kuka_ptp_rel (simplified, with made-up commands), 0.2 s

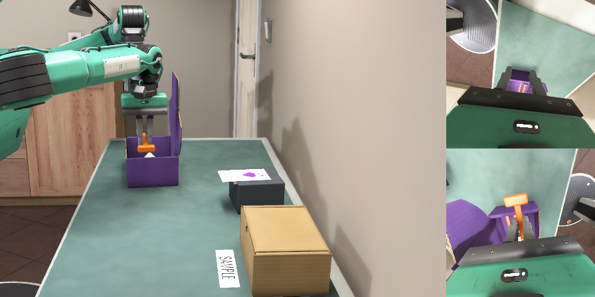R joints 110 31 -98 101 107 -90 -38, 559 -103 134, -1 -1 -100, -96 -29 1, 11. L joints 112 55 -84 120 114 -96 -6, 459 213 214, 4 -13 -99, 96 27 1, 40. Torso joints 469. Base. Camera 860 -1405 518, -7 95 -29, 100 8 2

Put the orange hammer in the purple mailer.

R: PTP_REL {A1 -0.69, A2 -4.68, A3 1.44, A4 -0.12, A5 -0.02, A6 0.79, A7 1.42}
R: GRIP(0.3)
